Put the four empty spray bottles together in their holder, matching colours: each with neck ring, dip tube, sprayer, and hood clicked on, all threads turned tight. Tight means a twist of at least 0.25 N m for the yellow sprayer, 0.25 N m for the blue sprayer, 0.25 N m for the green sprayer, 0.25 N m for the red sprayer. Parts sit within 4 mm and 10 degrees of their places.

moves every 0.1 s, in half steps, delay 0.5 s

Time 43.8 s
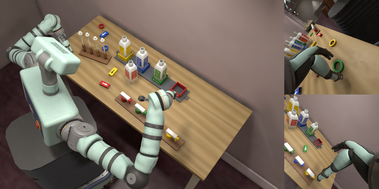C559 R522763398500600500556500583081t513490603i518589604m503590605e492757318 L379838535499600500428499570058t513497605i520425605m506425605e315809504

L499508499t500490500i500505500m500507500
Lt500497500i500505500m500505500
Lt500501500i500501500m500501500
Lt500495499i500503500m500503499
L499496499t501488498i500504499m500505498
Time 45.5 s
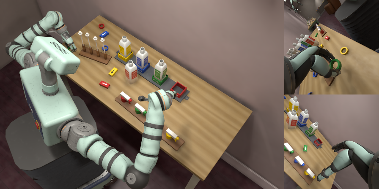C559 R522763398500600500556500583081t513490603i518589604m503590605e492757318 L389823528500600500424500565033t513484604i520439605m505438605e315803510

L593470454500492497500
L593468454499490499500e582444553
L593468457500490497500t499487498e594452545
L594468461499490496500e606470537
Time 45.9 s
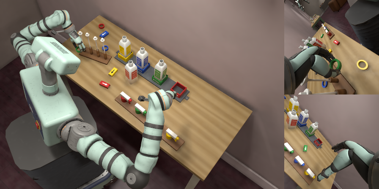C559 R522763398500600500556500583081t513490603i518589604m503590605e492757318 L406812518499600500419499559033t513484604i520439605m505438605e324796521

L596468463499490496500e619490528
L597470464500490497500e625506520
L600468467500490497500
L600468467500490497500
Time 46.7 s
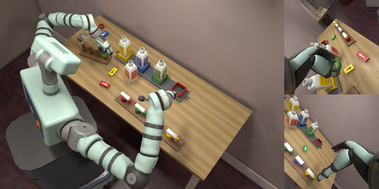C559 R522763398500600500556500583081t513490603i518589604m503590605e491757318 L447800499499600500412499547033t512484604i520439605m505438605e365780539

L604486482500492497500
L606490486501492499500e595502450
L605492489501490499500
L605492489502490496500
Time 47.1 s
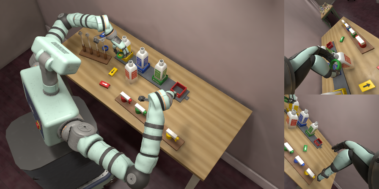C559 R522763398500600500556500583081t513490603i518589604m503590605e491757318 L469793493499600500408499540033t512484604i520439605m505438605e391778537

L601494490502490496500
L592500492501490499500
L573510494501492499500
L553518496
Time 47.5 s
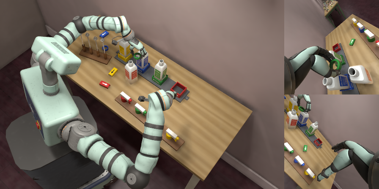C559 R522763398500600500556500583081t513490603i518589604m503590605e491757318 L493790489499600499406499534033t512484605i520439605m505439605e412776529

L527512500503498497500
hold
hold
hold
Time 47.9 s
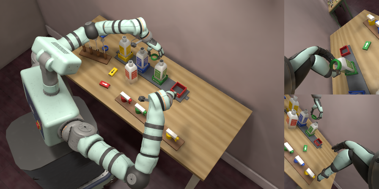C559 R522763398500600500556500583081t513490603i518589604m503590605e491756318 L515790487499600499404499527033t512484605i520439605m505439605e429773515

L497498500
hold
L497498500
hold
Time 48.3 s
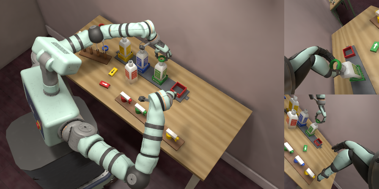C559 R522763398500600500556500583081t513490603i518589604m503590605e491756318 L523792486499600500403499524033t512484605i520439605m505439605e433773510

hold
hold
hold
L496496501
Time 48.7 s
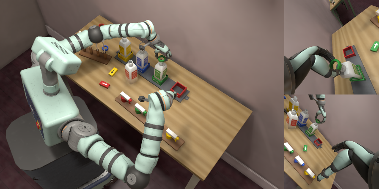C559 R522763398500600500556500583081t513490603i518589604m503590605e491757318 L523793486500600500403500524033t512484605i520439605m505439605e433773510

L494496503
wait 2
Lt501486497m501506499
hold
L497500500499500501500
L499506499497500503500
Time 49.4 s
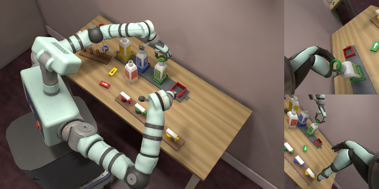C559 R522763398500600500556500583081t513490603i518589604m503590605e491757318 L522793486500600500403500524033t512484605i520439605m505439605e433773510

L499512499
L497516500
L496520501
L496528501
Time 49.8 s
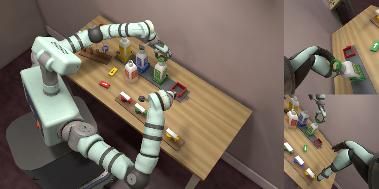C559 R522763398500600500556500583081t513490603i518589604m503590605e491757318 L522793486500600500403499524033t512484605i520439605m506438605e433773510

L496528498
L496522498
L497514500
hold
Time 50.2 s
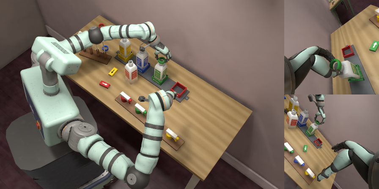C559 R522763398500600500556500583081t513490603i518589604m503590605e491757318 L523796486498600499403499525033t512484605i520439605m506438605e433775509

L496498501
hold
hold
L497498500t501493499i499504499m500504499
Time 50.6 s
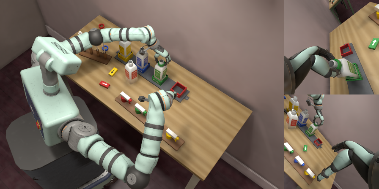C559 R522763398500600500556500583081t513490603i518589604m503590605e491757318 L522802486498600499403499524033t512484605i520439605m506438605e432779510

L497500500t499500500i500501500m500501500
Lt500501500i500499500m500499500
L496496501t500501500i500498500m500498500
L496494501t500501500i500497500m500497500
L497488500t500502500i500497500m500497500
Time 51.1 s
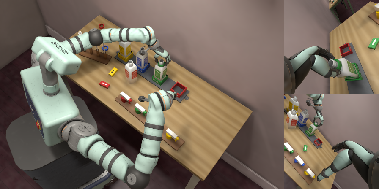C559 R522763398500600500556500583081t513490603i518589604m503590605e491756318 L522803486498600499403499525033t512484605i520439605m506438605e432779510

L497472500t500507500i500492500m500493500
L493456501499498501500
L478446509500494500500t501504500
L458446519500490500500m499498500
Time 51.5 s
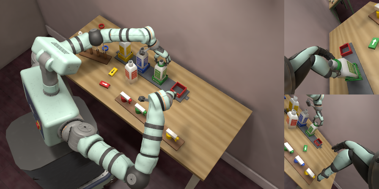C559 R522763398500600500556500583081t513490603i518589604m503590605e491757318 L522803486498600499403499525036t512486605i520438605m506437606e432779510

L432460532500486500500
L411478542499484499500
L401488546500484500500
L398492545500484500500
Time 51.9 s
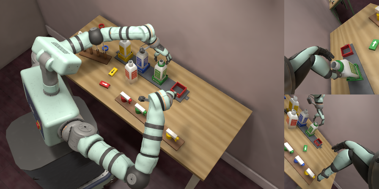C559 R522763398500600500556500583081t513490603i518589604m503590605e491756318 L522798486498600499403498524048t512491605i520430605m506430606e433776510

L398494545500484500500
L398496545500484503500
L397496547500484503500
L397494547499482501500
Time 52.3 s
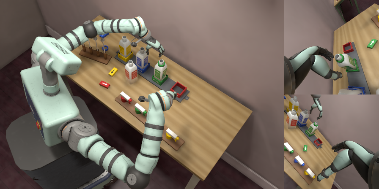C559 R522763398500600500556500583081t513490603i518589604m503590605e491757318 L509790492499600499401500514051t513493605i520429605m505429605e423774521

L400494547499482501500
L400494547500484503500e396480515
L398494545500484503500e386478508
L398496545501484501500
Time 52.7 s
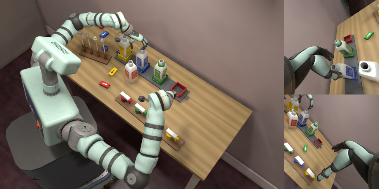C559 R522763398500600500556500583081t513490603i518589604m503590605e491757318 L488789502500600499400500502051t513493605i520429605m505429605e403773534

L403500544501484501500
L408504542499484501500
L429514531499486501500
L452522519501490501500
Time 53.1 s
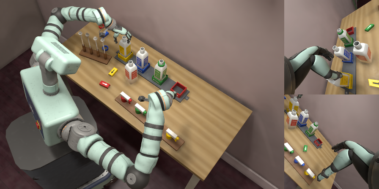C559 R522763398500600500556500583081t513490603i518589604m503590605e491757318 L466788513500600499401500489051t513493605i520429605m505429605e379769540

L477516510
hold
hold
hold
